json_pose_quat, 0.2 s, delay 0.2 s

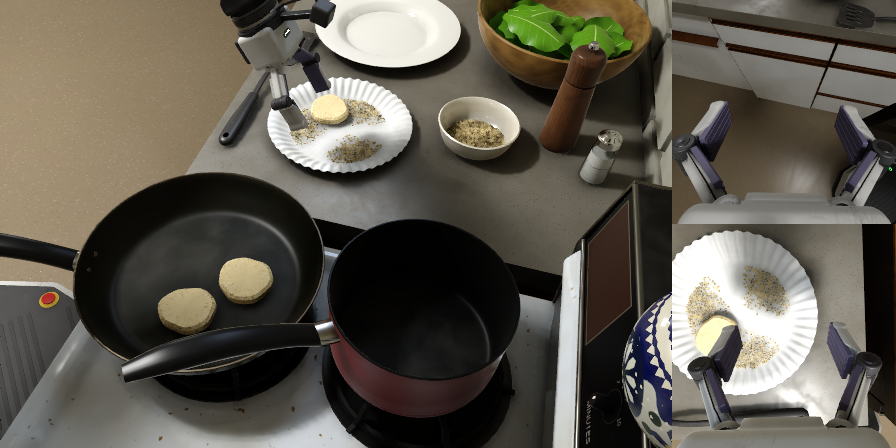R 689 -307 101, 33 -38 -86, -74 -67 1, 81. L 593 298 220, 69 -38 -62, -54 -84 -8, 96. Camera 382 -922 647, 32 56 -76, 88 -48 2
{"right": {"position": [0.689, -0.307, 0.101], "rotation": [0.111, 0.883, -0.391, 0.236], "gripper": 0.081}, "left": {"position": [0.593, 0.298, 0.220], "rotation": [0.087, 0.859, -0.270, 0.427], "gripper": 0.096}}

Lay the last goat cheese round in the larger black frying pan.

{"right": {"position": [0.749, -0.243, 0.069], "rotation": [0.113, 0.876, -0.403, 0.241]}, "left": {"position": [0.593, 0.297, 0.220], "rotation": [0.087, 0.858, -0.271, 0.427]}}
